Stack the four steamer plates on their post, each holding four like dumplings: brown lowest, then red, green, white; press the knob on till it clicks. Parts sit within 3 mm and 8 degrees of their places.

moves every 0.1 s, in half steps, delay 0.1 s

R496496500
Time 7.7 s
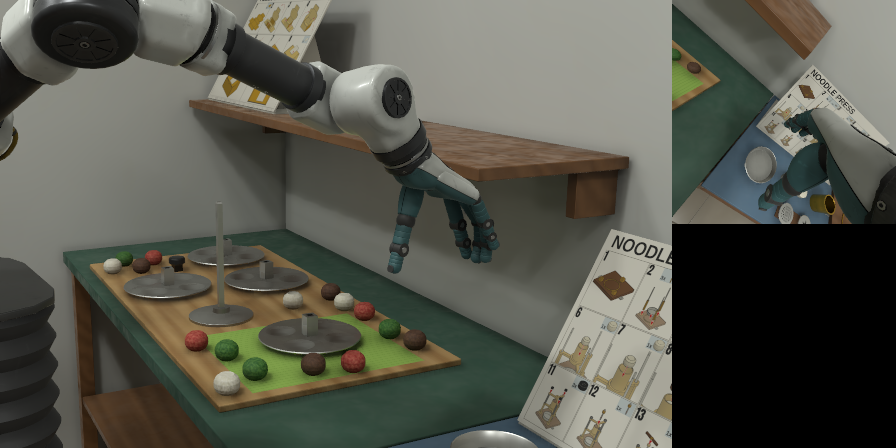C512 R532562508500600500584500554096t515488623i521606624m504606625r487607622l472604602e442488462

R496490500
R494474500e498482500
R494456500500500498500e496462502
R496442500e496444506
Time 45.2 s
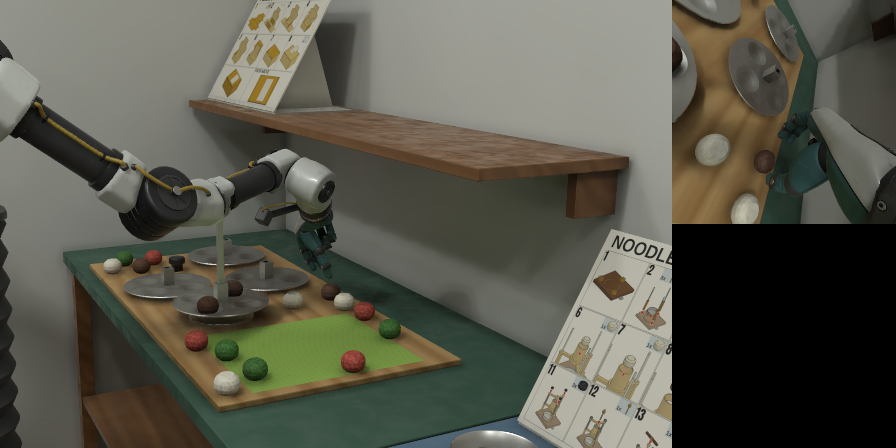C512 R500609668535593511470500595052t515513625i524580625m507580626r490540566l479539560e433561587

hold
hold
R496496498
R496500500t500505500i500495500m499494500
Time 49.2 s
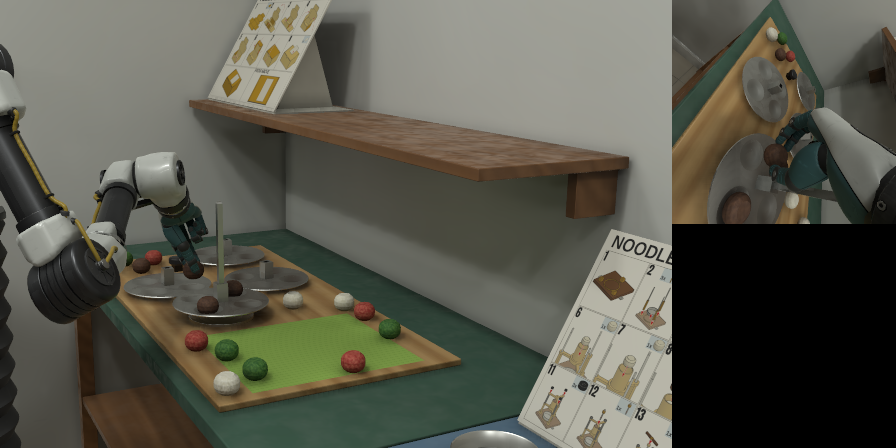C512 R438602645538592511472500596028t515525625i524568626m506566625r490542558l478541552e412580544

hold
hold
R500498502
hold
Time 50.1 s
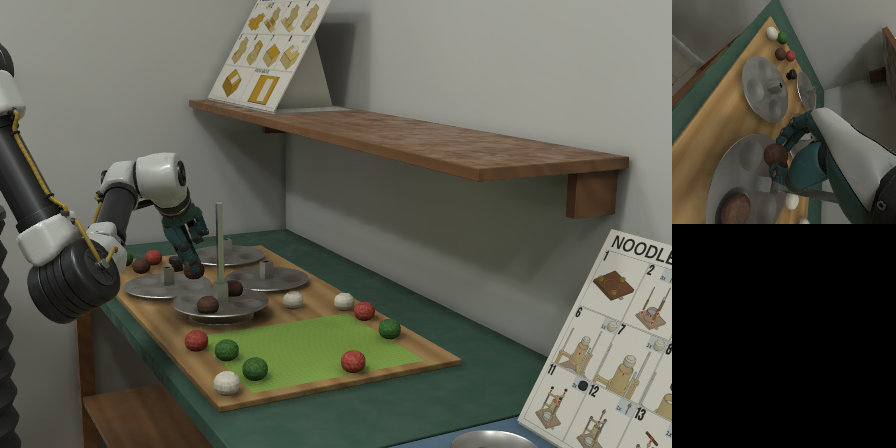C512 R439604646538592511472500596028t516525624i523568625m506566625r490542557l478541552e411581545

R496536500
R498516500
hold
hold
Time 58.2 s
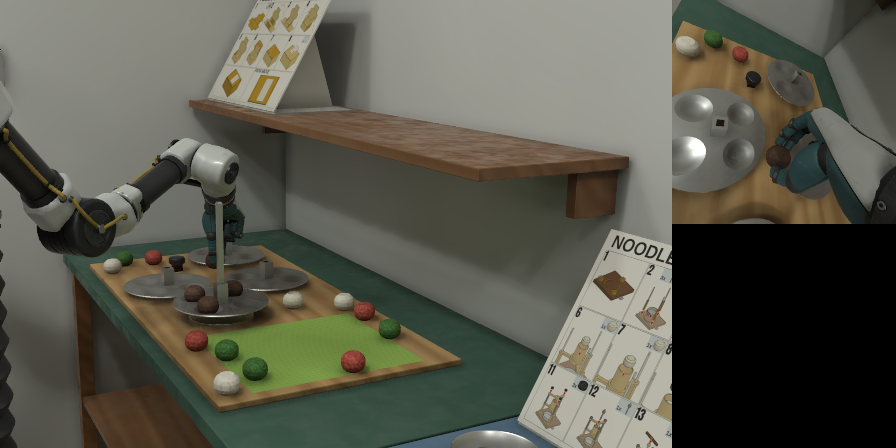C512 R446607681495600497507503600028t514523624i524566626m506566626r490542557l478541552e400574598

R575476421498518504500
R564480412500520502500
R550486403502522498500
R531492394502524494500
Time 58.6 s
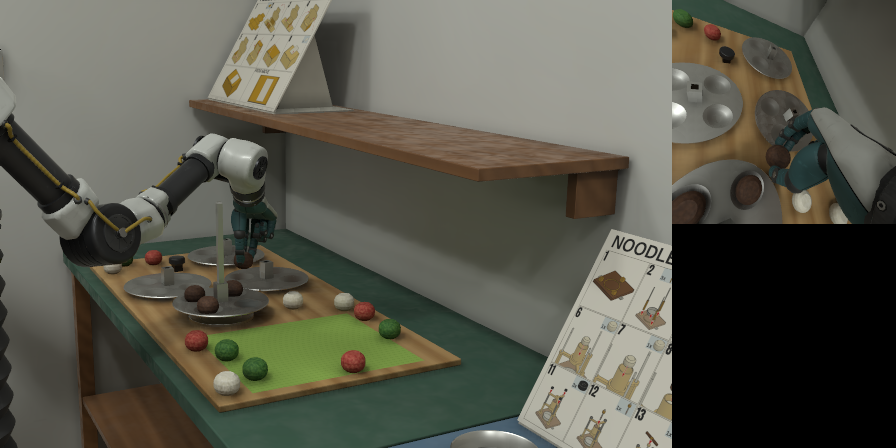C512 R462603664492600497520504598028t515523624i524566626m506566625r490542557l478541552e412575584

R511496391503524490500
R494498404503522490500
R487498427501518490500
R489496461
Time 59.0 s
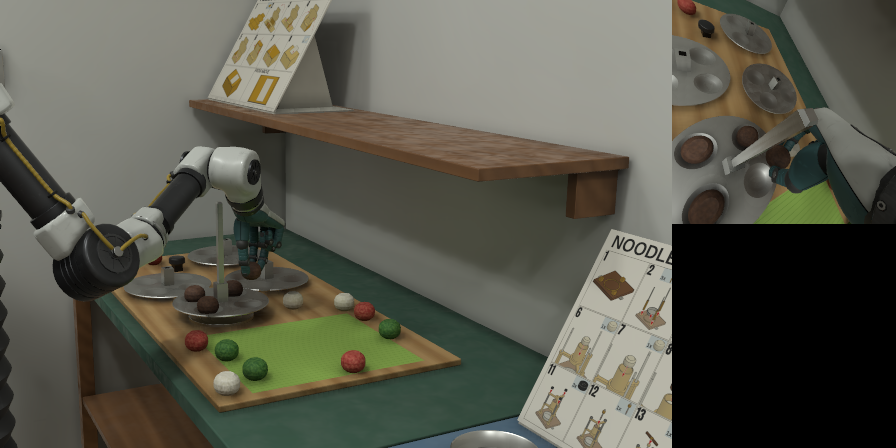C512 R465602642498600500536501593028t515523624i524566626m506566625r490542557l478541552e415578557

R495498488498504498500
R498498502
hold
hold
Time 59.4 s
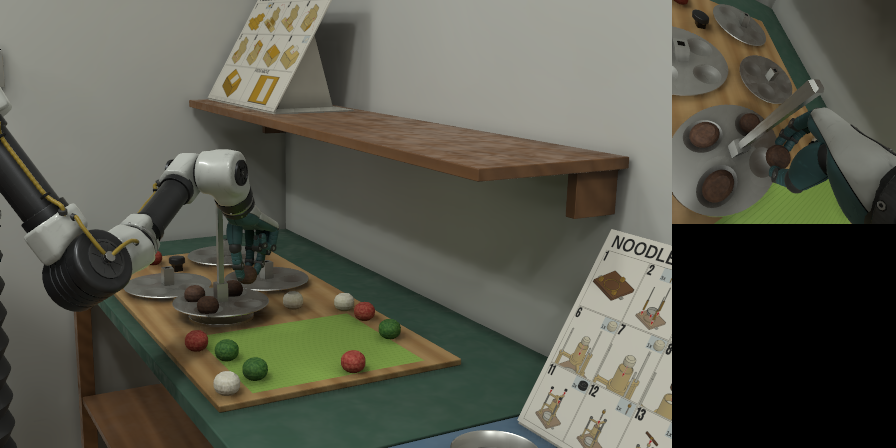C512 R464602638500600500541500591028t515523624i524566626m506566625r490542557l478541552e415578551

hold
R498530498
R498560500t500507498m500498499
R498562500
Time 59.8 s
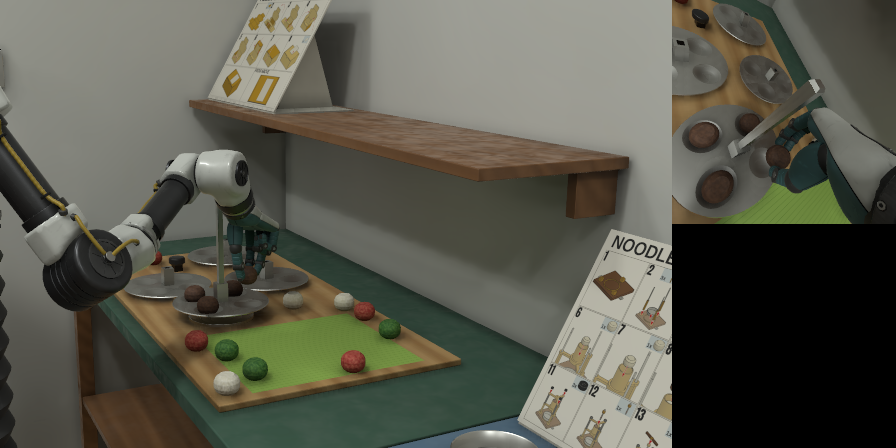C512 R465604638500600500540500591028t515523624i524566626m506566625r490542557l478541552e414579551

R498536500
R498514500
hold
R498496500
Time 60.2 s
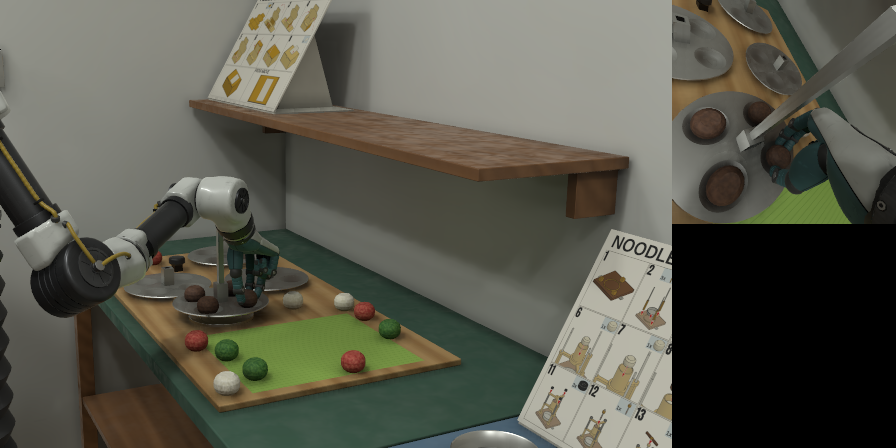C512 R464614638500600500540500591028t515524624i524566626m506567625r490542557l478541552e410581551

hold
R498498500t500505499i500497499
Rt500502500i500499500m500499500
Rt500499500i500501500m500501500
R498494500t500497500i500504500m500503500
R498488500t500495500i500505500m500505500
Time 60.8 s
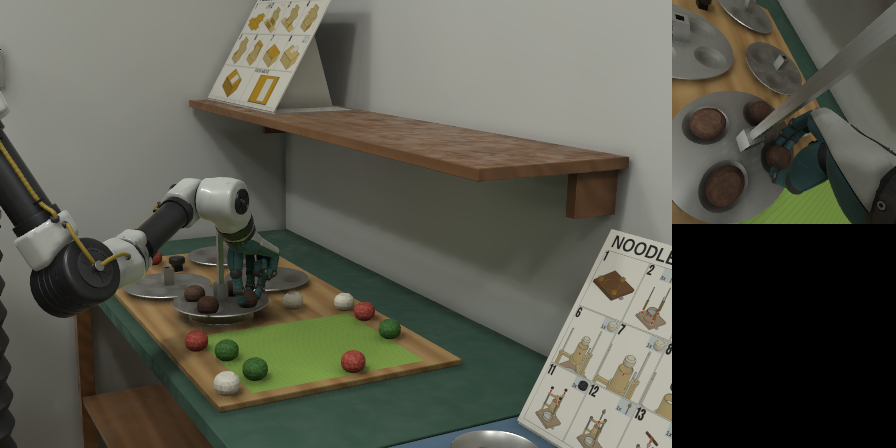C512 R464614638500600500540500591030t514522624i524567626m506567626r490542557l478541552e410581552

R498472500t500494500i500508500m500508500r500499504l500499503
R500454506500502502500t501498500m500506500l500499504
R508444534503508508500l500499502
R516442567505516514500i500501500r500500502l500500502
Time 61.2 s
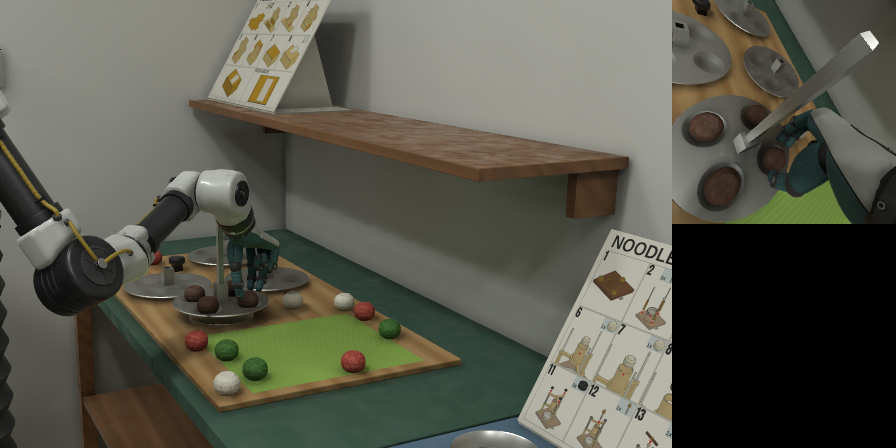C512 R465609638500600500541500591043t515517624i524575626m506575626r490541560l478540555e412580552

R516456595507522518500r500500502
R509472612507526520500r500500502
R500482616507526520500r500500502l501500502
R494488615509528517500r500500502
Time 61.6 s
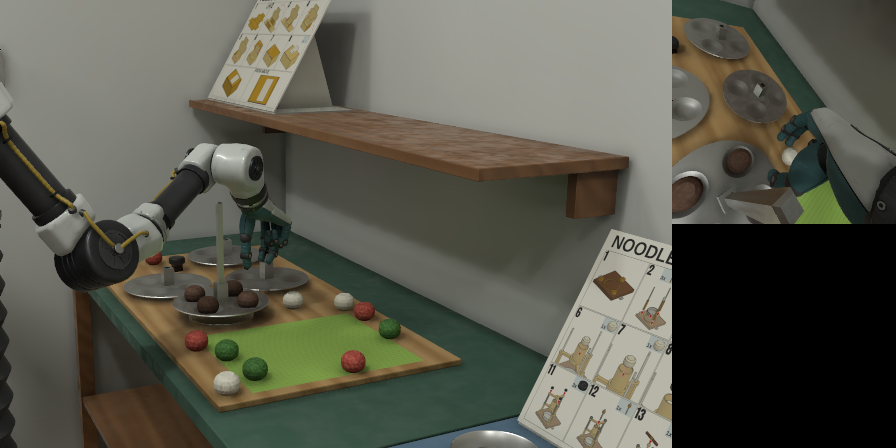C512 R468601655488599505554502584043t515518624i524576626m506576626r490541563l478540557e413578574

R493498611513528515500r500500502
R495508609515530515500l500500501
R501522602519530517500r500499501
R506532594523528515500r500499501l500499501
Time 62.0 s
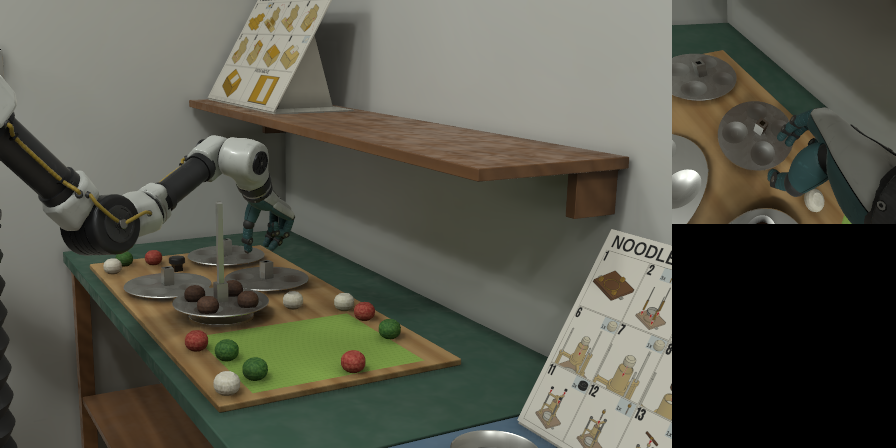C512 R468600679478596517569503573043t515518624i524576626m506576626r490541565l478540559e409570596

R509536570523522511500
R507528550519518509500
R506516524
hold
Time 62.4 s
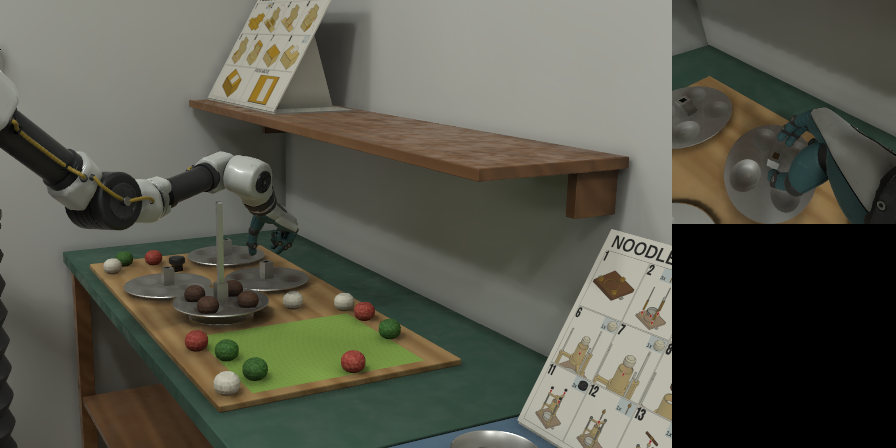C512 R469607696472590534579501561043t515518624i524576626m506576626r490540566l478539560e408563606

R498498498502502498500
hold
hold
R495486482494494496500t500495501i500504500m500505500
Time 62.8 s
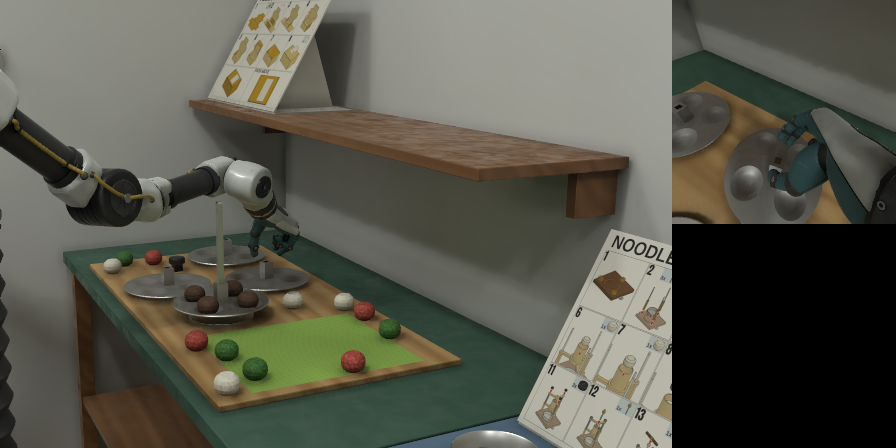C512 R470608697473589537581500559043t515518624i524576626m506576626r490540566l478539560e408563606

R490474463487488493500
R488462441483482489500t500496500
R487460427481480487500
R492464412481476485500
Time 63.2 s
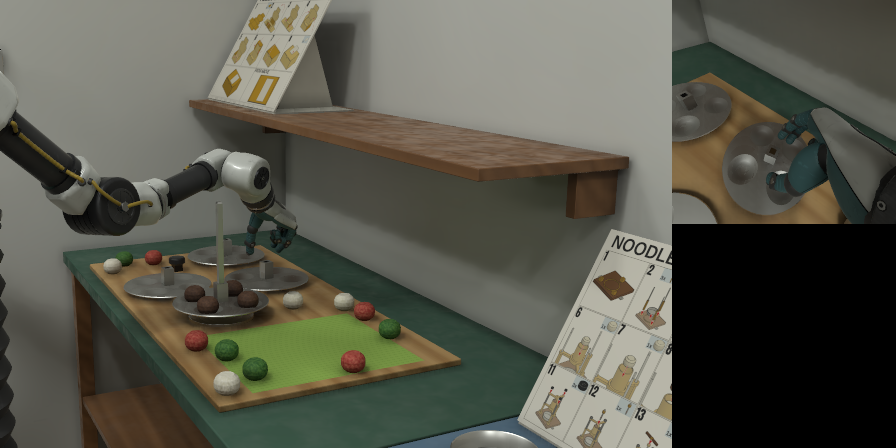C512 R468604691475593528576501565052t515514625i524579626m507580626r490540566l478539560e407567602

R494474404483474485500
R499488400487474487500
R503498400489474487500
R503506400491476487500
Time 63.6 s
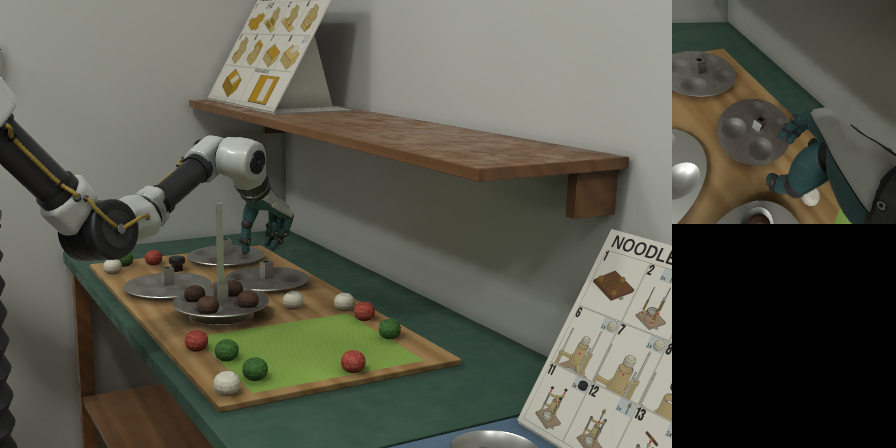C512 R467599671481597513565502576052t515513624i524580626m507581626r490540566l478539560e409574589

R499508400491476485500
R491512398493476482500
R484512403493476482500
R479510419493480484500
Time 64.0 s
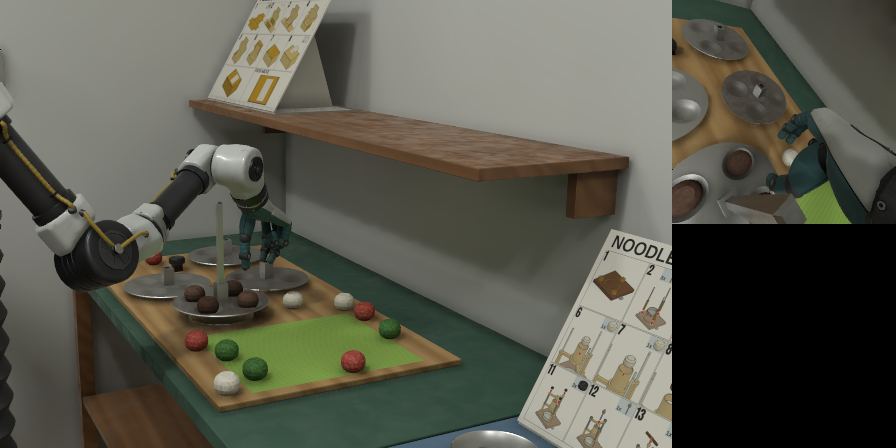C512 R468602650491600505551500586052t515513624i524580626m507581626r490540566l478539560e413579567

R480506439495484488500
R486504465
R495500488
R500498500498500500500
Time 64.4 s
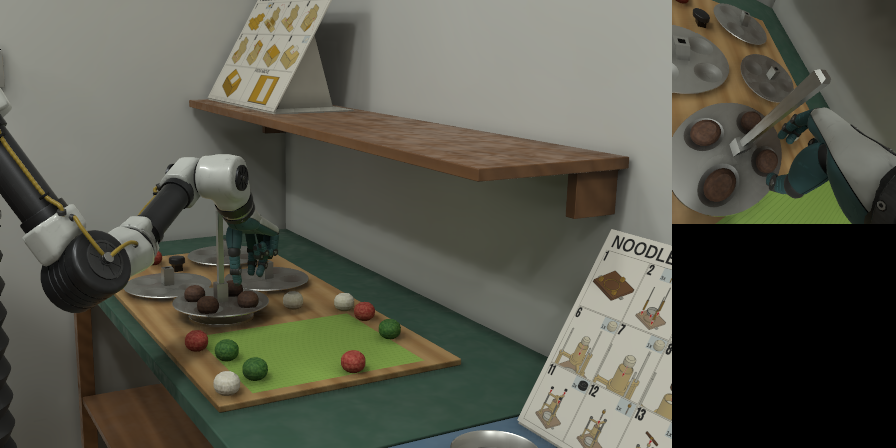C512 R464604637500600501540499592052t515513624i524580626m507581626r490540566l478539560e415578549

hold
hold
R498522502t500506500i500494500m500495500
R500546502
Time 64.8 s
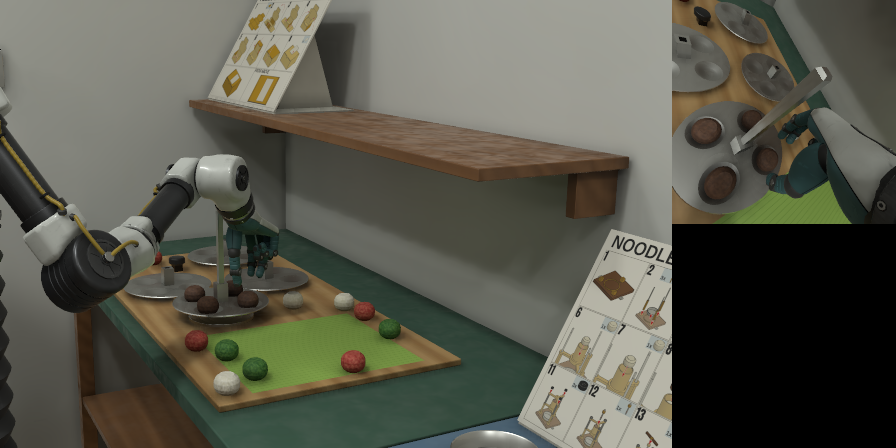C512 R464604637500600500540500592052t515513624i524580626m507581626r490540566l478539560e415578549

R498550502t500506500i500494500m500495500
R498534500t500504500i500493500m500495500
R498516500500500498500t500504500i500493500m500494500
Rt500504500i500493500m500494500
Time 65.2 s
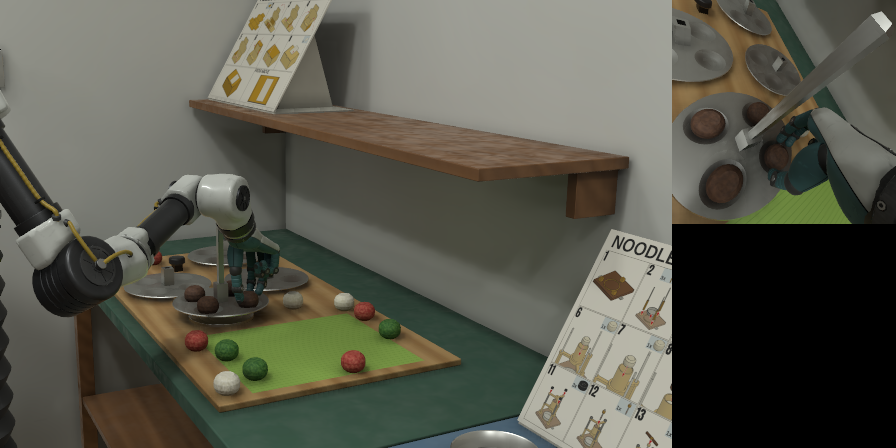C512 R464613637499600500540500592039t515520624i524572626m506574626r490540566l478539560e411581550

Rt500499500i500498500m500494500
Ri500499499m500494500
Rt500503499i499496499m500499499
R498498500r500500499l501500499
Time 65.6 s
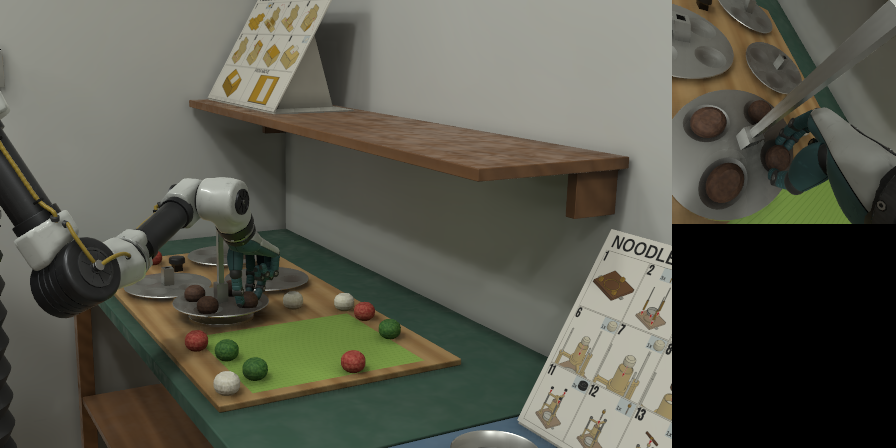C512 R465614637500600500540500592034t515519625i524567626m506568626r490540566l478539560e411581551

Rt500504500r500500498l501501498
hold
hold
hold
